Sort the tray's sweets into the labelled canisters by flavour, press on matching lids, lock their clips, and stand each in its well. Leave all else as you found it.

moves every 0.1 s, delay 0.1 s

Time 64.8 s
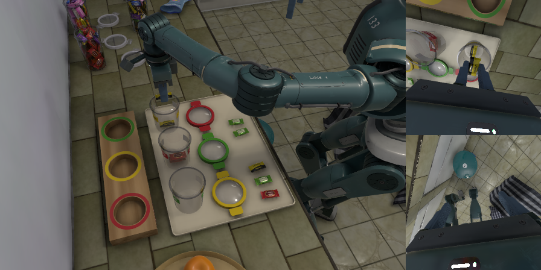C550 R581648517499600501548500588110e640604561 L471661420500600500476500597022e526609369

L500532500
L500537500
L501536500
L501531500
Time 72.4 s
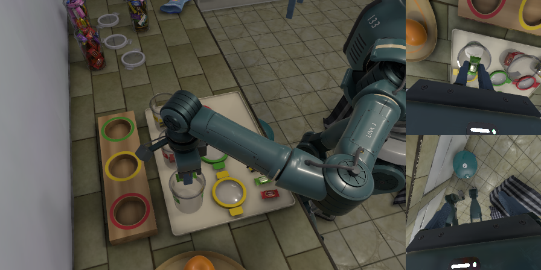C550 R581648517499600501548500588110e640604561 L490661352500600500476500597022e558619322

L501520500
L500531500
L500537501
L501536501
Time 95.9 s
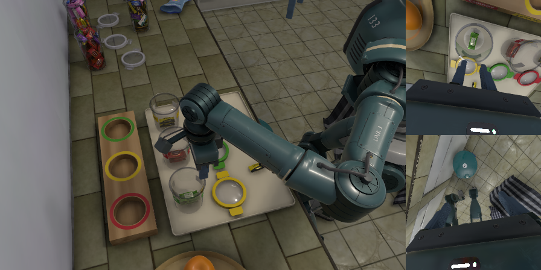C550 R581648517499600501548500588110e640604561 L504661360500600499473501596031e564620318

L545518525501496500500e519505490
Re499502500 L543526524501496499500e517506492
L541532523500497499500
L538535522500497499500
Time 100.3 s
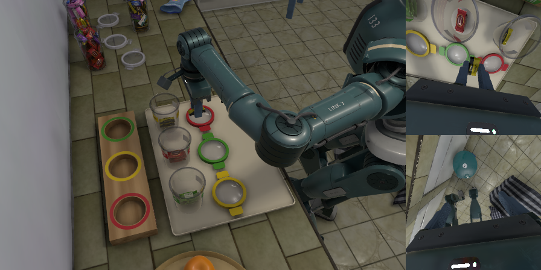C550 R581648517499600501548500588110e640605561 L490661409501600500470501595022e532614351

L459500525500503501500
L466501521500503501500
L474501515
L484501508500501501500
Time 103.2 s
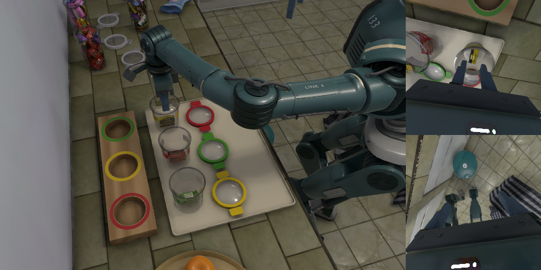C550 R581648517499600501548500588110e640604561 L473665420500600500475500597031e526614367

L506491502
hold
hold
L509500503500493500540
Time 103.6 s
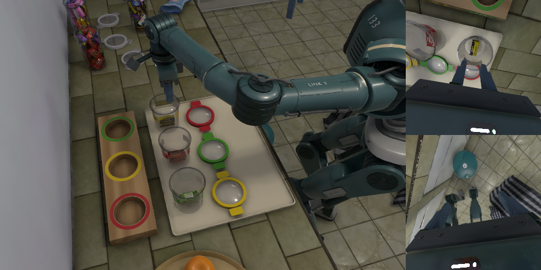C550 R581648517499600501548500588110e640604561 L475662421500600500475500597031e526613367

L518500506500485500540
L521500507500482500540
L521501507500482500540
L520502507500481500540
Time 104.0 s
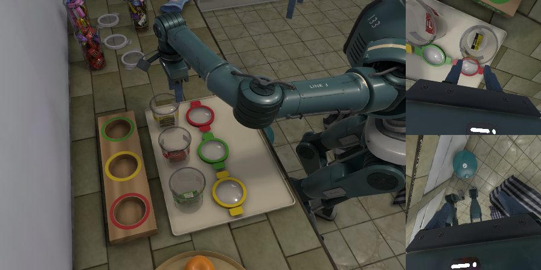C550 R581648517499600501548500588110e640604561 L482662424500600500455500589057e527613363

L518503507500481500540
L517506506500482500540
L516509505500482500500
L516514505500482500500
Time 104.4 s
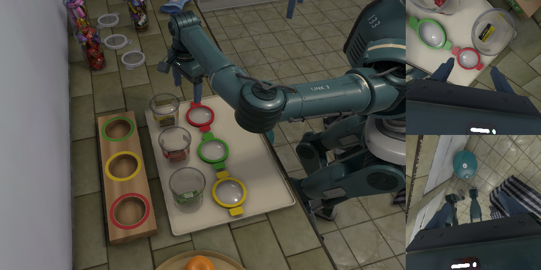C550 R581648517499600501548500588110e640604561 L490664427500600500432500574093e528614361

L517522506500483500500
L514533505500485500500
L510539503500488500500
L505534501500492500500
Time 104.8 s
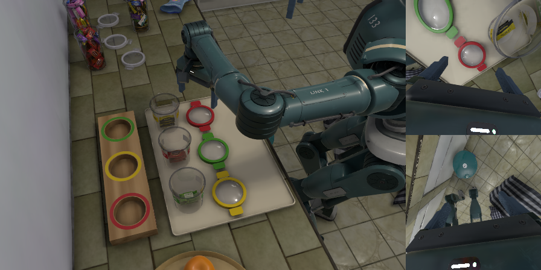C550 R581648517499600501548500588110e640604561 L497675429500600499416500555110e528619361

L501524500500495500500e501506500
L500512500e500501500
hold
hold
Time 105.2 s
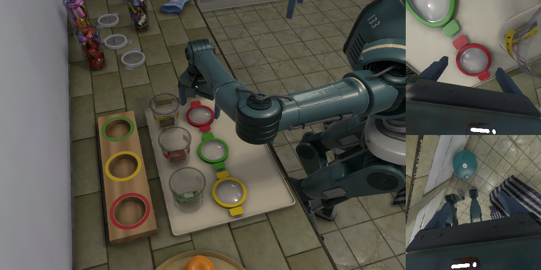C550 R581648517499600501548500588110e640604561 L497684429500600499413500549110e528620361

L500500500
L500501500
L500509500
L500517501
L500519501500499499500
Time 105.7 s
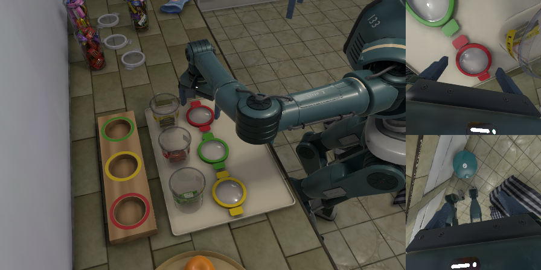C550 R581648517499600501548500588110e640604561 L497687429500600500413500549110e527622361

L500515501
L501509500
hold
hold
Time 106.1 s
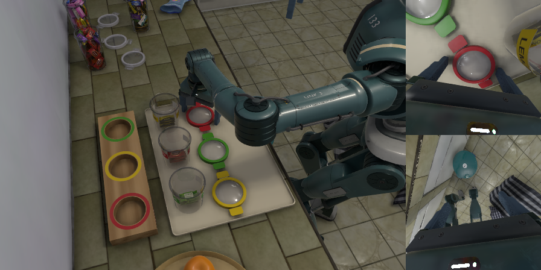C550 R581648517499600501548500588110e640604561 L498692429501600499413501549110e527624362

hold
hold
L500499500500500501460
L500499500500500501460
L500500500500500500460
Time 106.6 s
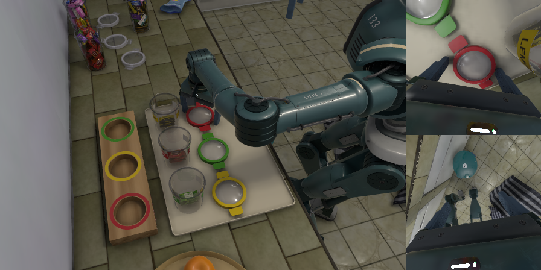C550 R581648517499600501548500588110e640604561 L498692429500600500413500549099e527624362

L499500500500500500460
L500500500500500500490
L500500500500500500490
L500494500500500500490
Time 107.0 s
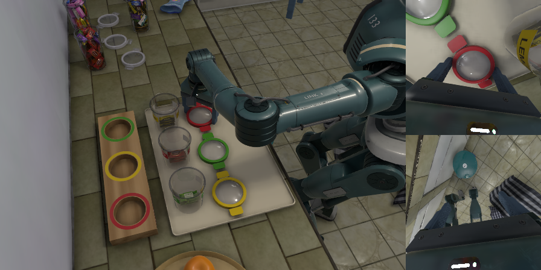C550 R581648517499600501548500588110e640604561 L498692429500600500413500549092e527624362

L500481500
L501467497
L503457490
L503453482
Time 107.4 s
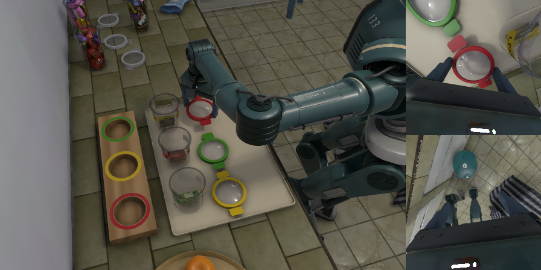C550 R581648517499600501548500588110e640604561 L498679427500600500413500549092e528619359

L502454476500500499500
L498461469
L489472461
L481483455e514495476
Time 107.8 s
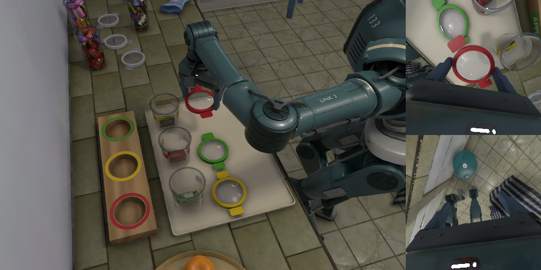C550 R581648517499600501548500588110e640604561 L497662414500600500413500549092e533615349

L476493454e513498479
L474499456e511501483
L474501458
L478501464
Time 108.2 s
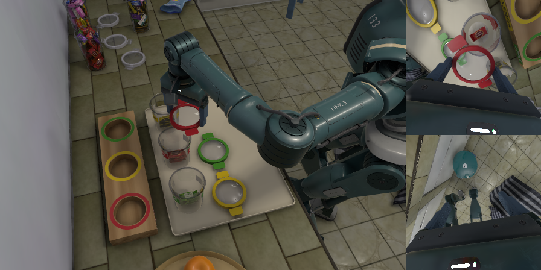C550 R581648517499600501548500588110e640604561 L486660394501600500413501549092e538614341

L484500474
L490499483
hold
L499500499
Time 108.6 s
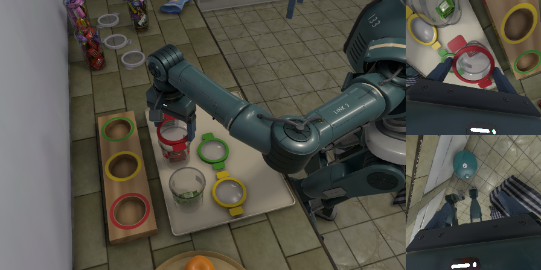C550 R581648517499600501548500588110e640604561 L481660386500600500413500549092e539615340

hold
hold
L500504502496500503500
L500507504492500505500
L501509504492500504500
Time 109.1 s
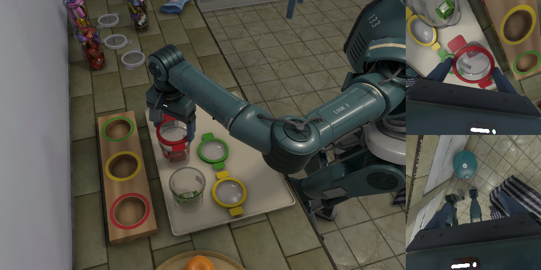C550 R581648517499600501548500588110e640604561 L481661387497600496413500549092e538615340

L501509502494500503500
L500507501497500502500
L500504500
L499502498
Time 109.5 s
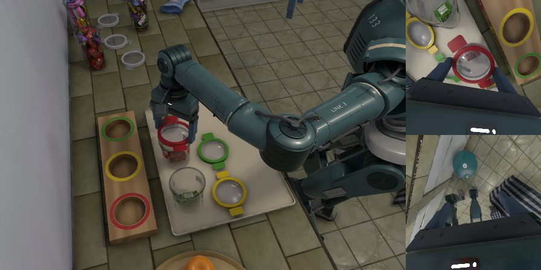C550 R581648517499600501548500588110e640604561 L481665388493599488413500549092e538615341

L498502496
L498503497503500498500
L499504499507500496500
L500504500508500496500
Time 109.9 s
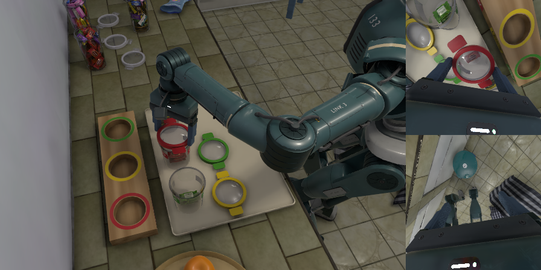C550 R581648517499600501548500588110e640604561 L480666387496600491413500549092e538616340

L500503500507500496500
hold
L500501500502500499500
hold
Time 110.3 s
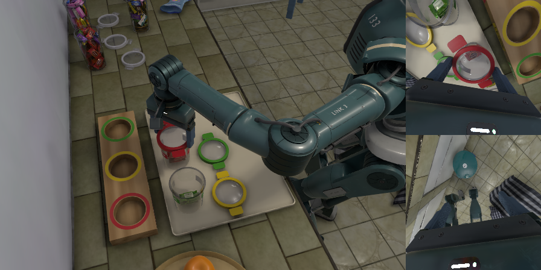C550 R581648517499600501548500588110e640604561 L480667387500600500413500549092e539617340

hold
L500503500
L500506500
L501509500
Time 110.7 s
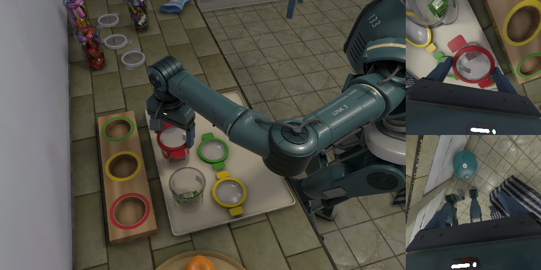C550 R581648517499600501548500588110e640604561 L480667387500600500413500549092e539617340

L500511500
hold
hold
L500506500
L500502500
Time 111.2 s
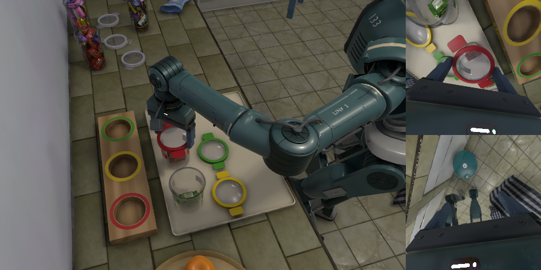C550 R581648517499600501548500588110e640604561 L480667387500600500413500549092e539617340

hold
hold
hold
hold
L500502500500500500518
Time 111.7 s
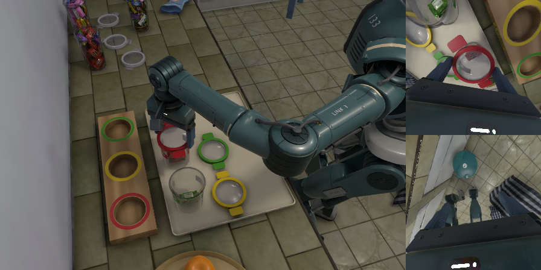C550 R581648517499600501548500588110e640604561 L480667387500600500413500549092e539617340

hold
L500501500
hold
hold
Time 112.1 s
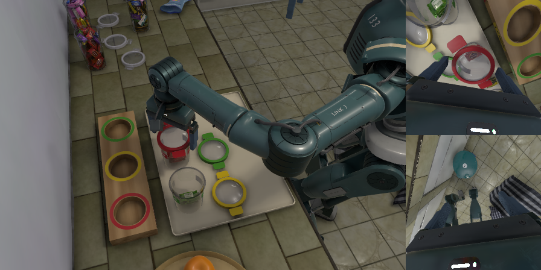C550 R581648517499600501548500588110e640604561 L480668387500600500413500549110e539617340

hold
L501495500500503500500
L502486501499509500500
L502484500498513503500
L500491500496515506500
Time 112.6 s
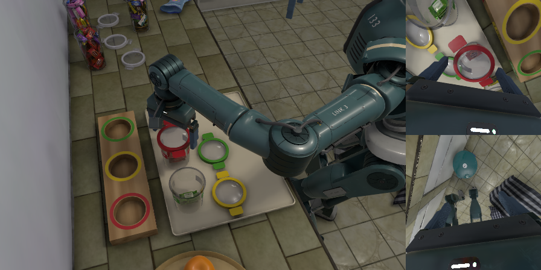C550 R581648517499600501548500588110e640604561 L481664387499600499417500556110e539616339

L499498498494515508500
L498499499493514509500
L498499499493514510500
L499499499493514510500
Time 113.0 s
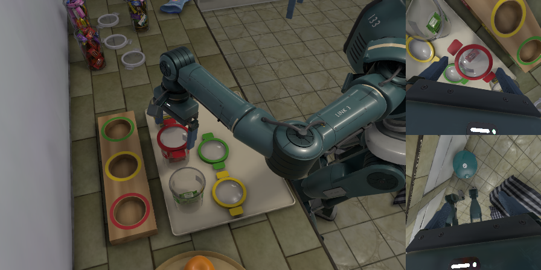C550 R581648517499600501548500588110e640604561 L481662386486599492432496573110e541616337

L499499499493514509500
L499499500494514509500
L499499500494514509500
L499499499493514509500
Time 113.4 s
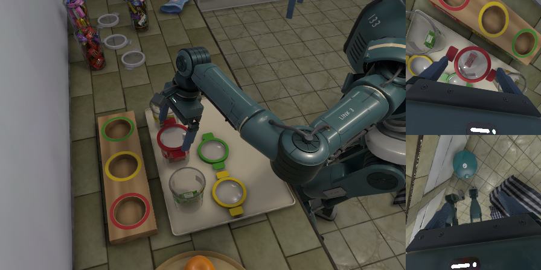C550 R581648517499600501548500588110e640604561 L480662386469594487450496587110e544617334

L499499500493515509500
L499499500494514509500
L500499501495511507500
hold
